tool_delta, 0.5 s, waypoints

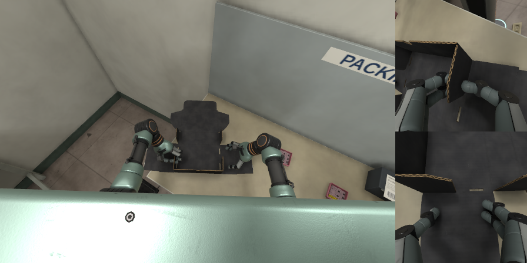R 163 807 282, -49 87 7, 3 -6 100, 79, tips 0 -49 145, 12 47 147, -12 46 146. L -105 799 255, 46 82 -34, -89 43 -14, 0, tips 0 9 126, 12 -9 131, -12 -8 131. Base. Head 2 62. Camera 1629, 0 88 47, 100 0 0

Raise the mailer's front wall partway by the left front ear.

R494496510500500500496t500505500i500499500m500502501 L530494494502484509499t500490495i500512493m500511492 B500500500
